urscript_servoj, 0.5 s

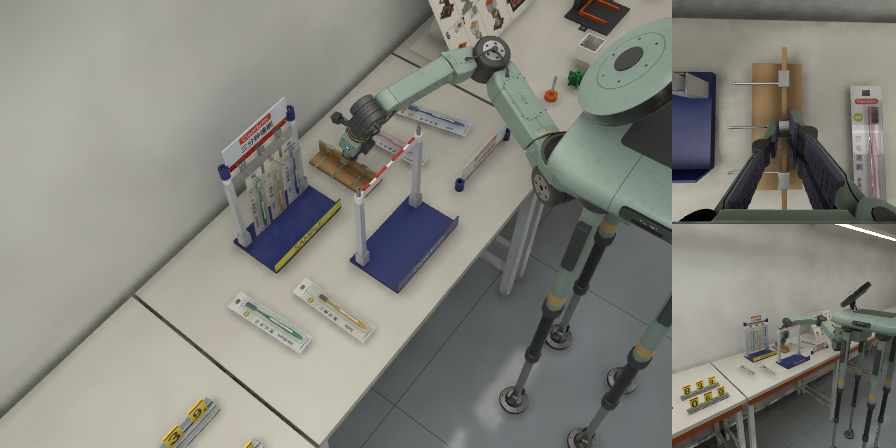R joints 29 108 -83 104 -90 89 76, 742 196 61, 34 -3 -94, -1 -100 3, 12. Torso joints 582. Base. Camera -109 1137 1611, 39 -40 -83, -77 -63 -6
servoj([0.5138, 1.8896, -1.4490, 1.8140, -1.5758, 1.5524, 1.3313])
rq_move(230)
set_torso([0.582])
set_base([0.000, 0.000, 0.0000])

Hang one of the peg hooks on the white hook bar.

servoj([0.5189, 1.9384, -1.3625, 1.7666, -1.5134, 1.6162, 1.2596])
rq_move(255)
